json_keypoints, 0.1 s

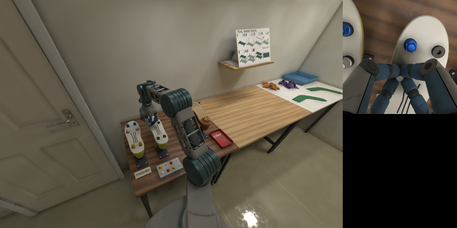R 651 27 197, 0 0 -100, -49 -87 0, 10, tips 0 -13 156, 14 0 156, 0 16 157, -16 0 157. Base. Camera 19 130 794, 71 -30 -64, -39 -92 0
{"arm": {"points": [650.3, 26.7, 317.5, 657.9, 40.0, 197.5, 643.3, 13.9, 197.4], "thumb": [0.0, -13.2, 156.5], "index": [13.6, 0.0, 156.4], "middle": [0.0, 15.7, 156.8], "ring": [-16.4, 0.0, 156.6]}, "base": [0.0, 0.0, 0.000]}

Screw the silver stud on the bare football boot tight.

{"arm": {"points": [649.6, 25.0, 318.3, 658.2, 30.6, 198.4, 641.5, 19.6, 198.3], "thumb": [0.0, -6.2, 153.5], "index": [2.6, -1.0, 150.4], "middle": [2.0, 2.7, 149.8], "ring": [-3.4, -1.0, 150.6]}}
